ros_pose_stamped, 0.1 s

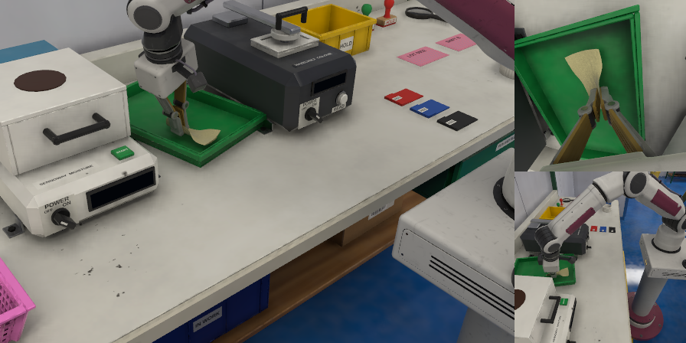R 628 243 33, 19 -26 -95, -22 93 -29, 2. Camera -209 794 584, 62 -56 -55, -66 -75 3
pose: {position: {x: 0.6279, y: 0.2426, z: 0.0328}, orientation: {x: -0.124, y: 0.979, z: -0.141, w: 0.077}}
gripper: {position: 0.0025}

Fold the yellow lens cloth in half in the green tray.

pose: {position: {x: 0.6276, y: 0.2425, z: 0.0327}, orientation: {x: -0.124, y: 0.979, z: -0.140, w: 0.077}}
gripper: {position: 0.0137}
